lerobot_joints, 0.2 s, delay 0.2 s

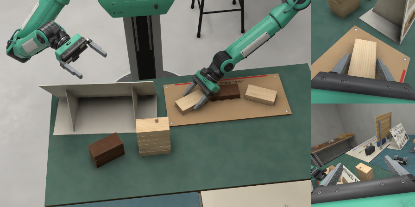R joints 17 42 -6 140 -116 52 5, 507 -163 370, 66 73 -15, 74 -67 -4, 110. L joints 57 70 -101 125 -138 16 14, 430 191 30, 36 -65 -66, -88 -48 -1, 70. Torso joints 671. Base. Camera 1594 70 1516, -62 -1 -79, 4 100 -5
{"right_j1.pos": 17.4, "right_j2.pos": 42.1, "right_j3.pos": -6.1, "right_j4.pos": 139.6, "right_j5.pos": -116.5, "right_j6.pos": 51.8, "right_j7.pos": 4.5, "right_grip.pos": 100, "left_j1.pos": 56.6, "left_j2.pos": 69.7, "left_j3.pos": -100.8, "left_j4.pos": 125.1, "left_j5.pos": -138.5, "left_j6.pos": 16.4, "left_j7.pos": 13.5, "left_grip.pos": 63, "t1.pos": 670.7, "forward.pos": 0.0, "left.pos": 0.0, "turn_left.pos": 0.0}

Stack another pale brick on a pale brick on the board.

{"right_j1.pos": 17.4, "right_j2.pos": 42.1, "right_j3.pos": -6.0, "right_j4.pos": 139.7, "right_j5.pos": -116.5, "right_j6.pos": 51.8, "right_j7.pos": 4.5, "right_grip.pos": 100, "left_j1.pos": 57.8, "left_j2.pos": 70.7, "left_j3.pos": -101.3, "left_j4.pos": 126.2, "left_j5.pos": -137.0, "left_j6.pos": 16.8, "left_j7.pos": 12.6, "left_grip.pos": 81, "t1.pos": 670.8, "forward.pos": 0.0, "left.pos": 0.0, "turn_left.pos": 0.0}
